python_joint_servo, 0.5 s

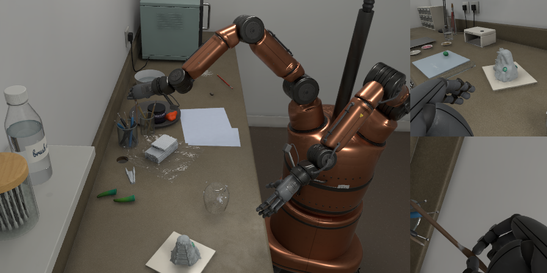R joints 63 21 8 92 62 -39 -119, 248 -775 219, -53 -63 -57, 71 -69 11, 1, tips 15 28 90, 16 45 92, 6 37 57, -8 35 50. L joints -35 60 -9 87 -42 -12 82, 549 -236 117, -7 -70 -71, -100 9 1, 81, tips 12 19 99, 18 -97 100, 3 -98 101, -11 -98 98. Torso joints 26. Camera 1496 -216 957, -81 -18 -56, -25 97 4
right.servo_j([1.100, 0.359, 0.133, 1.607, 1.083, -0.681, -2.083])
right.gripper.move(0.001)
right.move_thumb(0.015, 0.028, 0.090)
right.move_index(0.016, 0.045, 0.092)
right.move_middle(0.006, 0.037, 0.057)
right.move_ring(-0.008, 0.035, 0.050)
left.servo_j([-0.614, 1.055, -0.150, 1.517, -0.730, -0.211, 1.432])
left.gripper.move(0.081)
left.move_thumb(0.012, 0.019, 0.099)
left.move_index(0.018, -0.097, 0.100)
left.move_middle(0.003, -0.098, 0.101)
left.move_ring(-0.011, -0.098, 0.098)
torso.move(0.026)

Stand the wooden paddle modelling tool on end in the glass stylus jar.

right.servo_j([1.060, 0.423, 0.072, 1.490, 0.950, -0.633, -2.340])
right.gripper.move(0.000)
right.move_thumb(0.015, 0.031, 0.089)
right.move_index(0.016, 0.043, 0.091)
right.move_middle(0.006, 0.037, 0.056)
left.gripper.move(0.080)
left.move_thumb(0.012, 0.020, 0.099)
left.move_middle(0.003, -0.098, 0.100)
left.move_ring(-0.011, -0.098, 0.097)
